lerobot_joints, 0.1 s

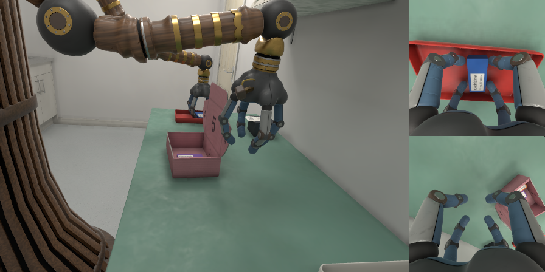R joints 20 23 -20 82 14 -105 -93, 690 -278 1043, -3 10 -99, -8 99 11, 64, tips 0 -42 179, 41 0 179, 0 41 179, -42 0 179. L joints 19 23 4 58 -1 -81 -152, 660 467 886, 0 -1 -100, 63 77 0, 80, tips 0 49 179, 49 0 179, 0 -50 178, -49 0 179. Torso joints 690. Base. Camera 483 -849 1266, 15 92 -36, 99 -12 9
{"right_j1.pos": 20.4, "right_j2.pos": 23.0, "right_j3.pos": -19.9, "right_j4.pos": 81.7, "right_j5.pos": 14.0, "right_j6.pos": -104.9, "right_j7.pos": -93.2, "right_grip.pos": 33, "right_thumb_x.pos": 0.0, "right_thumb_y.pos": -41.9, "right_thumb_z.pos": 179.0, "right_index_x.pos": 41.4, "right_index_y.pos": -0.2, "right_index_z.pos": 178.8, "right_middle_x.pos": -0.2, "right_middle_y.pos": 41.5, "right_middle_z.pos": 178.8, "right_ring_x.pos": -41.5, "right_ring_y.pos": -0.1, "right_ring_z.pos": 178.8, "left_j1.pos": 18.9, "left_j2.pos": 23.5, "left_j3.pos": 4.5, "left_j4.pos": 58.0, "left_j5.pos": -1.4, "left_j6.pos": -81.3, "left_j7.pos": -152.2, "left_grip.pos": 41, "left_thumb_x.pos": 0.0, "left_thumb_y.pos": 48.9, "left_thumb_z.pos": 178.6, "left_index_x.pos": 48.7, "left_index_y.pos": -0.2, "left_index_z.pos": 179.0, "left_middle_x.pos": 0.4, "left_middle_y.pos": -50.3, "left_middle_z.pos": 178.3, "left_ring_x.pos": -48.7, "left_ring_y.pos": 0.1, "left_ring_z.pos": 179.0, "t1.pos": 690.3, "forward.pos": 0.0, "left.pos": 0.0, "turn_left.pos": 0.0}

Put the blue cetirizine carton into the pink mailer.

{"right_j1.pos": 20.4, "right_j2.pos": 23.0, "right_j3.pos": -19.9, "right_j4.pos": 81.7, "right_j5.pos": 14.0, "right_j6.pos": -104.9, "right_j7.pos": -93.2, "right_grip.pos": 33, "right_thumb_x.pos": 0.0, "right_thumb_y.pos": -41.7, "right_thumb_z.pos": 179.0, "right_index_x.pos": 41.5, "right_index_y.pos": -0.2, "right_index_z.pos": 178.7, "right_middle_x.pos": -0.2, "right_middle_y.pos": 41.9, "right_middle_z.pos": 178.8, "right_ring_x.pos": -41.9, "right_ring_y.pos": -0.1, "right_ring_z.pos": 178.8, "left_j1.pos": 18.9, "left_j2.pos": 23.5, "left_j3.pos": 4.5, "left_j4.pos": 58.0, "left_j5.pos": -1.4, "left_j6.pos": -81.3, "left_j7.pos": -152.2, "left_grip.pos": 37, "left_thumb_x.pos": 0.0, "left_thumb_y.pos": 44.9, "left_thumb_z.pos": 178.6, "left_index_x.pos": 43.7, "left_index_y.pos": -0.2, "left_index_z.pos": 179.0, "left_middle_x.pos": 0.4, "left_middle_y.pos": -47.0, "left_middle_z.pos": 178.3, "left_ring_x.pos": -43.7, "left_ring_y.pos": 0.1, "left_ring_z.pos": 179.0, "t1.pos": 690.2, "forward.pos": 0.0, "left.pos": 0.0, "turn_left.pos": 0.0}
